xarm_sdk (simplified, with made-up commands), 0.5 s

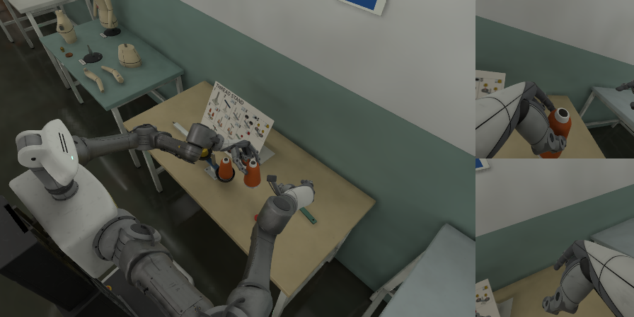R 564 -429 390, 50 57 -64, 75 -66 -1, 38, tips 12 13 134, 16 88 136, 7 47 80, -11 43 71. L 583 -245 314, -9 -76 -64, -99 12 0, 30, tips 13 -17 134, 17 -79 135, 7 -48 68, -11 -47 60. Base. Camera 20 -657 1192, 49 42 -77, 65 -76 0
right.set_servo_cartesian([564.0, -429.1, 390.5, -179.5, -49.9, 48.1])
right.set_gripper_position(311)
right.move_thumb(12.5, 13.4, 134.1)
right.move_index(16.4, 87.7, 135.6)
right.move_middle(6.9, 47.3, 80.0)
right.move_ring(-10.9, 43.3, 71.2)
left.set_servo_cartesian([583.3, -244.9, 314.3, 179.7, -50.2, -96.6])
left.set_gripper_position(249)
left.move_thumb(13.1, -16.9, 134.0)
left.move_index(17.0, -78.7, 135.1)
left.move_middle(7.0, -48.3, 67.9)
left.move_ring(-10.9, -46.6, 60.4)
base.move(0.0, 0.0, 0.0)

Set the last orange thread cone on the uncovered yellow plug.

right.set_servo_cartesian([563.8, -429.1, 391.2, -179.5, -50.0, 48.0])
right.set_gripper_position(310)
right.move_thumb(12.3, 13.6, 134.1)
right.move_index(16.4, 87.8, 135.6)
right.move_middle(6.9, 47.3, 80.1)
right.move_ring(-11.0, 43.6, 70.4)
left.set_servo_cartesian([582.6, -244.9, 315.1, 179.7, -50.2, -96.7])
left.set_gripper_position(123)
left.move_thumb(14.0, -38.8, 130.0)
left.move_index(18.5, -57.9, 130.1)
left.move_middle(7.0, -48.1, 67.9)
left.move_ring(-10.9, -46.7, 60.4)
base.move(18.4, 137.2, 10.0)
